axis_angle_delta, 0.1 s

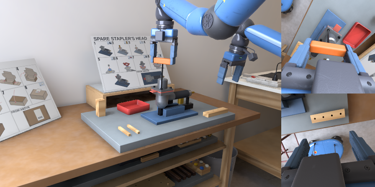R 525 -169 203, 20 0 -98, -3 -100 0, 94. L 644 103 289, 1 0 -100, 92 40 1, 75. Base. Camera -102 741 419, 79 -56 -27, -58 -82 2

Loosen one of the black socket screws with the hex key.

right position: 0.0 0.0 0.0
left position: 0.0 0.0 -0.1; rotation: -0.02 0.01 1.00 26.2; gripper: 6.5
base: 0.0 0.0 0.0
